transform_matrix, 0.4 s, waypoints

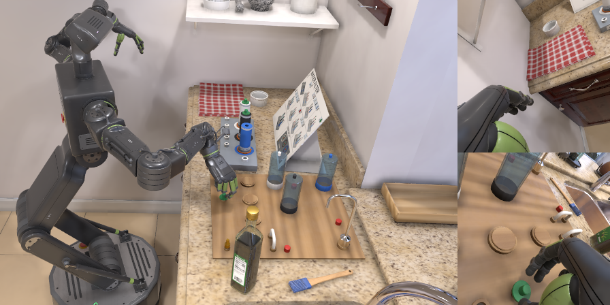R 398 -419 51, 0 0 -100, 40 -92 0, 29, tips 15 24 124, 23 70 125, 6 68 125, -10 40 66, -21 39 59. L 259 403 251, 0 -1 -100, -100 0 0, 96, tips 15 12 123, 21 -106 124, 4 -106 125, -13 -107 122, -28 -104 102. Base. Camera -107 -1470 1022, 36 74 -57, 92 -39 7
right matrix: 0.915 0.403 0.002 0.398 0.403 -0.915 0.002 -0.419 0.003 -0.001 -1.000 0.051; gripper: 0.029; thumb: 0.015 0.024 0.124; index: 0.023 0.070 0.125; middle: 0.006 0.068 0.125; ring: -0.010 0.040 0.066; little: -0.021 0.039 0.059
left matrix: 0.003 -1.000 0.003 0.259 -1.000 -0.003 -0.006 0.403 0.006 -0.003 -1.000 0.251; gripper: 0.096; thumb: 0.015 0.012 0.123; index: 0.021 -0.106 0.124; middle: 0.004 -0.106 0.125; ring: -0.013 -0.107 0.122; little: -0.028 -0.104 0.102
base: 0.000 0.000 0.000

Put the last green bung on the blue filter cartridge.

right matrix: 0.915 0.404 0.003 0.398 0.404 -0.915 0.002 -0.419 0.004 -0.001 -1.000 0.039; gripper: 0.019; thumb: 0.015 0.030 0.124; index: 0.023 0.065 0.125; middle: 0.006 0.062 0.125; little: -0.021 0.039 0.060
left matrix: 0.003 -1.000 0.003 0.259 -1.000 -0.003 -0.007 0.403 0.007 -0.003 -1.000 0.251
